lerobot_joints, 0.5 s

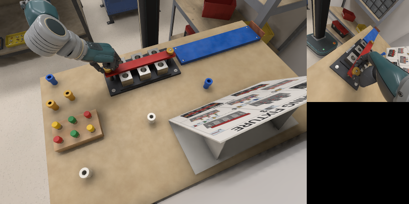R joints 86 63 -98 62 129 -88 -106, 513 -392 932, 0 -1 -100, -18 98 -1, 22, tips 16 29 124, 24 66 125, 7 66 125, -10 43 56, -22 42 51. Torso joints 703. Base. Camera 921 -376 1386, -43 17 -89, 37 93 0
{"j1.pos": 86.0, "j2.pos": 63.0, "j3.pos": -97.7, "j4.pos": 62.0, "j5.pos": 129.2, "j6.pos": -88.2, "j7.pos": -105.6, "grip.pos": 23, "thumb_x.pos": 15.9, "thumb_y.pos": 28.9, "thumb_z.pos": 124.0, "index_x.pos": 24.2, "index_y.pos": 66.5, "index_z.pos": 124.8, "middle_x.pos": 6.8, "middle_y.pos": 66.0, "middle_z.pos": 125.0, "ring_x.pos": -10.5, "ring_y.pos": 43.0, "ring_z.pos": 56.2, "little_x.pos": -21.9, "little_y.pos": 41.6, "little_z.pos": 51.0, "t1.pos": 703.3, "forward.pos": 0.0, "left.pos": 0.0, "turn_left.pos": 0.0}

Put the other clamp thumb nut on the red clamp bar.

{"j1.pos": 85.0, "j2.pos": 80.7, "j3.pos": -96.8, "j4.pos": 89.8, "j5.pos": 114.7, "j6.pos": -48.9, "j7.pos": -45.1, "grip.pos": 8, "thumb_x.pos": 15.8, "thumb_y.pos": 42.9, "thumb_z.pos": 120.0, "index_x.pos": 22.2, "index_y.pos": 59.4, "index_z.pos": 122.8, "middle_x.pos": 6.2, "middle_y.pos": 59.0, "middle_z.pos": 122.1, "ring_x.pos": -10.7, "ring_y.pos": 43.3, "ring_z.pos": 56.1, "little_x.pos": -21.2, "little_y.pos": 40.9, "little_z.pos": 51.8, "t1.pos": 703.3, "forward.pos": 0.2, "left.pos": -0.2, "turn_left.pos": 0.0}
